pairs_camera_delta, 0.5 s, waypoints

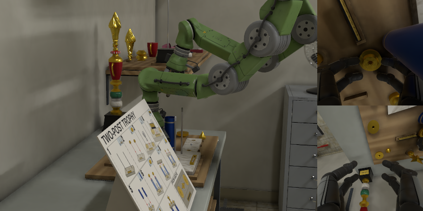R 37 -61 1932, -32 89 32, -40 18 -90, 58, tips 18 -37 147, 18 36 147, -18 36 147, -18 -37 147. L -29 164 1715, -1 98 19, 82 11 -56, 42, tips 18 29 131, 18 -29 130, -18 -23 128, -18 22 128. Base. Camera 1270, 0 -98 -19

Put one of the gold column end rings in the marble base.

R: position x=+0 y=+0 z=+0 grip=+1 thumb thumb_x=+0 thumb_y=+0 thumb_z=+0 index index_x=+0 index_y=+1 index_z=+0 middle middle_x=+0 middle_y=+1 middle_z=+0 ring ring_x=+0 ring_y=+0 ring_z=+0 | L: position x=-23 y=-136 z=-77 rotation rx=-0.3 ry=+32.6 rz=+6.4 grip=-15 thumb thumb_x=+0 thumb_y=-4 thumb_z=-2 index index_x=+0 index_y=+6 index_z=-2 middle middle_x=+0 middle_y=+0 middle_z=+0 ring ring_x=+0 ring_y=+0 ring_z=+0 | base forward=+0 left=+0 turn_left=+0.0
